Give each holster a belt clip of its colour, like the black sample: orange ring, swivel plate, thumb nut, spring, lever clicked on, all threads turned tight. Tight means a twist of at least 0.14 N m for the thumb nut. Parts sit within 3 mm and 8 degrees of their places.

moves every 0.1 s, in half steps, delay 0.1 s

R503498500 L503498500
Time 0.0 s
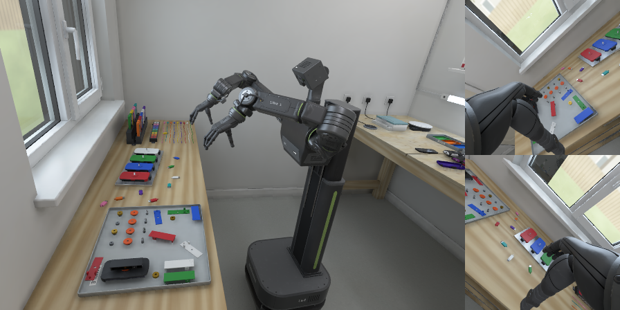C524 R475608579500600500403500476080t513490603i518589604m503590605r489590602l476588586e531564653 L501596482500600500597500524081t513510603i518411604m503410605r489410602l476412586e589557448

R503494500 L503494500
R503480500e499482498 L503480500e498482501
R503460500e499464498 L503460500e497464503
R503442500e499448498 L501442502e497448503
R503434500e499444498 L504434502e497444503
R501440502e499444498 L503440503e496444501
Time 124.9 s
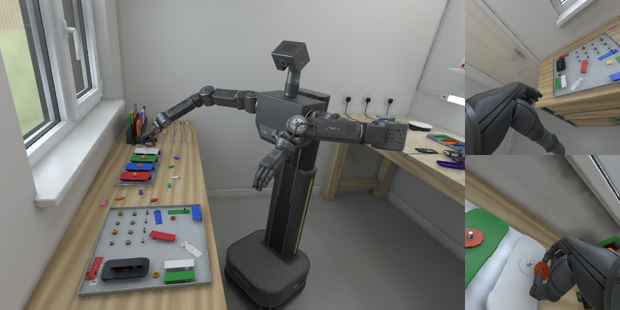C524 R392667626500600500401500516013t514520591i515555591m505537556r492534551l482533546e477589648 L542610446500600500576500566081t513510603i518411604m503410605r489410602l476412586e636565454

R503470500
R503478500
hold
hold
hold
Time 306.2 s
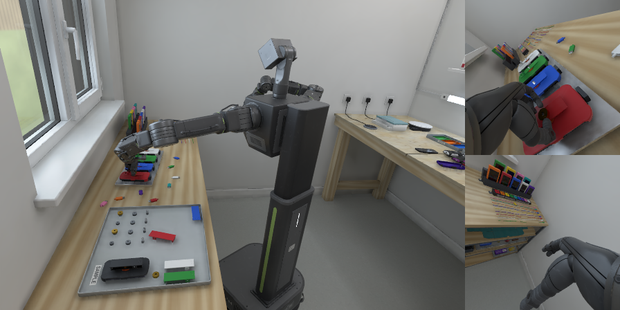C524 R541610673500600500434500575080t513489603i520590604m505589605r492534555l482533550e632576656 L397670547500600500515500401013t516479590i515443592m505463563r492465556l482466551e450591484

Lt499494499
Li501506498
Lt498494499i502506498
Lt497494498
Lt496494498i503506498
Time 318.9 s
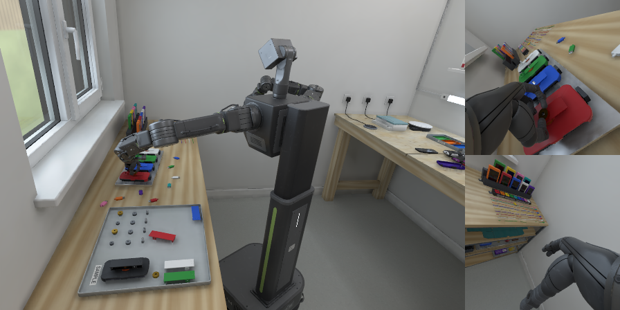C524 R541610673500600500434500575080t513489603i520590604m505589605r492534555l482533550e632576656 L397670546500600500515500401004t507473590i523450592m505463563r492465556l482466551e450591484

Lt496503500i503497500
Lt497504500i503496500
Lt502504500i498495500
Lt508504500i493495500
Lt512503500i489496500
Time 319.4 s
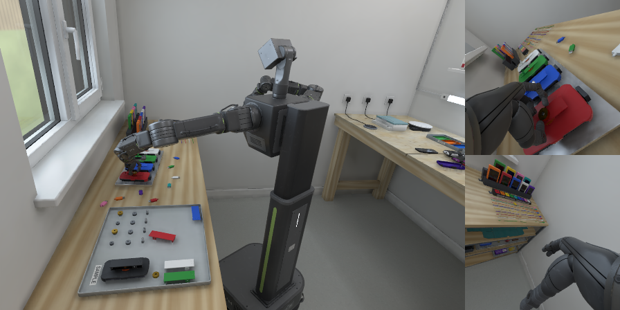C524 R541610673500600500434500575080t513489603i520590604m505589605r492534555l482533550e632576656 L397670547500600500515500401009t504476591i526446592m505463563r492465556l482466551e450591484

Lt510501500
Lt505498499i495502499
Lt501495499i499507499
Lt500493498i501509498
Lt499494499
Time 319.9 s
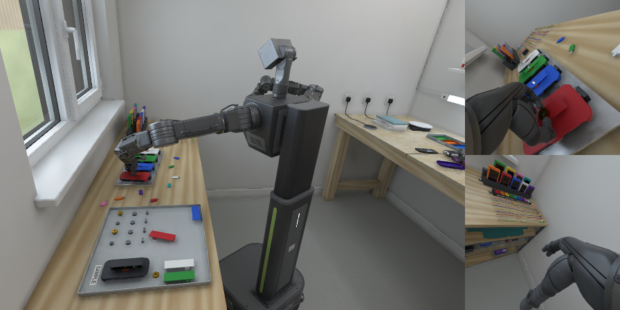C524 R541610673500600500434500575080t513489603i520590604m505589605r492534555l482533550e632576656 L397670547500600500515500401010t516476590i515445592m505463563r492465556l482466551e450591484

Li501506498
Lt498494498i502506497
Lt497494498i503507497
Lt496494498i504507497
Lt496493498
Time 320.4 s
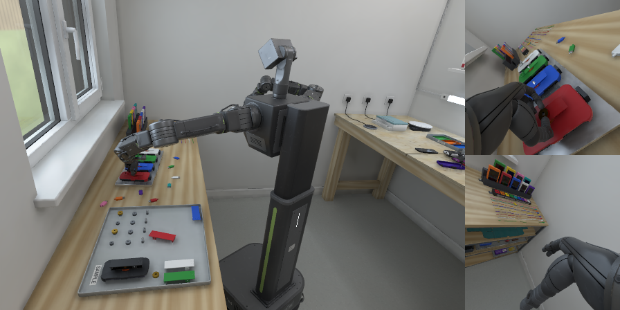C524 R541610673500600500434500575080t513489603i520590604m505589605r492534555l482533550e632576656 L397670547500600500515500401008t513475591i518447592m505463563r492465556l482466551e450591484

Lt496493498i502507497
Lt497493498
Lt499493498i501507498
Lt497499500i503501500
Lt496502500i503498500
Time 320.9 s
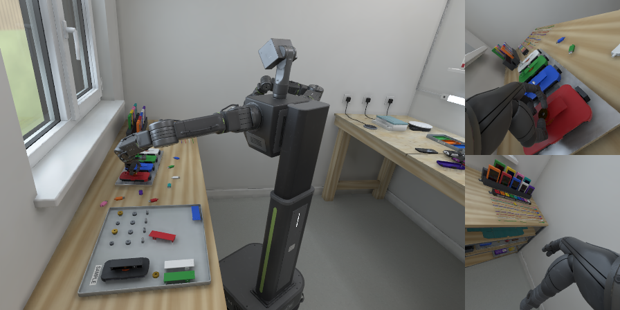C524 R541610673500600500434500575080t513489603i520590604m505589605r492534555l482533550e632576656 L397670546500600500515500401004t507473590i524451592m505463563r492465556l482466551e450591484

Lt496503500i503496500
Lt500503500i500495500
Lt506503500i495495500
Lt511503500i490495500
Lt511503500i490497500
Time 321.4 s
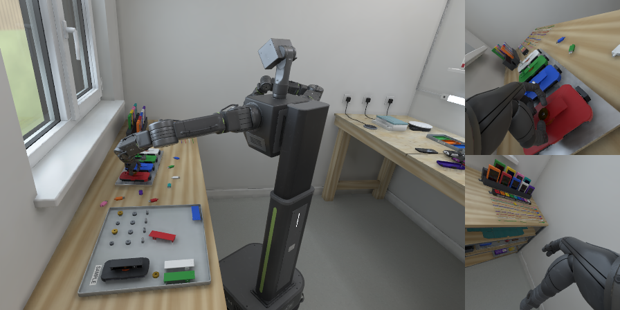C524 R541610673500600500434500575080t513489603i520590604m505589605r492534555l482533550e632576656 L397670547500600500515500401011t507477590i522444592m505463563r492465556l482466551e450591484

Lt507500500i494501500
Lt503497499i498505499
Lt501493498i501509498
Lt499493499i501508498
hold
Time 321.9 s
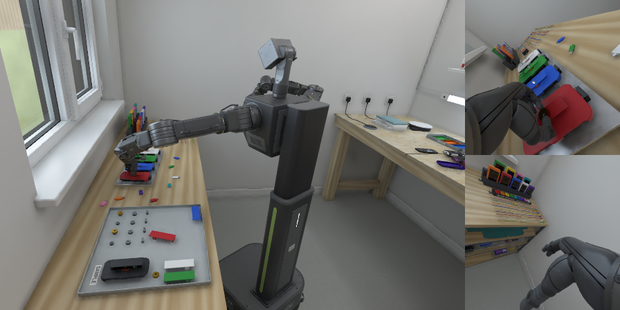C524 R541610673500600500434500575080t513489603i520590604m505589605r492534555l482533550e632576656 L397670547500600500515500401009t516476590i515447591m505463563r492465556l482466551e450591484

Lt497494498i501506498
Li502506498
Lt497494498i504506498
Lt497493498i504506498
Lt496493498i503507498
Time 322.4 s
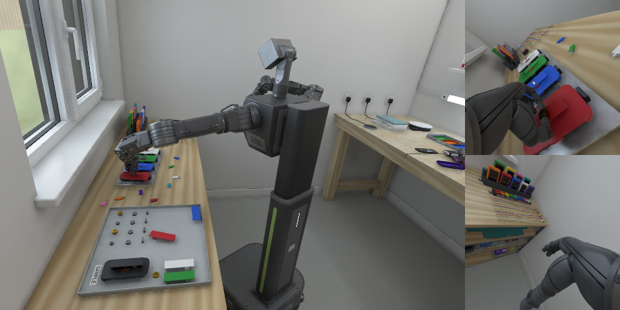C524 R541610673500600500434500575080t513489603i520590604m505589605r492534555l482533550e632576656 L397670547500600500515500401007t512475591i518448592m505463563r492465556l482466551e450591484

Lt497492498i502507498
Lt498492498
Lt497498500i503501500
Lt496501500i502498500
Lt496503500i503496500
